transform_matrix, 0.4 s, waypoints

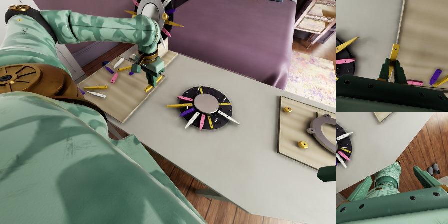R 383 -155 256, 0 0 -100, 0 -100 0, 110. L 413 402 69, 0 1 -100, -18 98 1, 13. Base. Head 48 57. Camera 192 52 455, 36 40 -84, 74 -67 0
right matrix: 1.000 0.001 -0.001 0.383 0.001 -1.000 -0.001 -0.155 -0.001 0.001 -1.000 0.256; gripper: 0.110
left matrix: -0.983 -0.182 -0.003 0.413 -0.182 0.983 0.006 0.402 0.002 0.006 -1.000 0.069; gripper: 0.013
base: 0.000 0.000 0.000
head: 0.835 0.996

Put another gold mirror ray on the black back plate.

left matrix: -0.986 0.168 -0.001 0.504 0.168 0.986 0.004 0.275 0.002 0.003 -1.000 0.076; gripper: 0.000
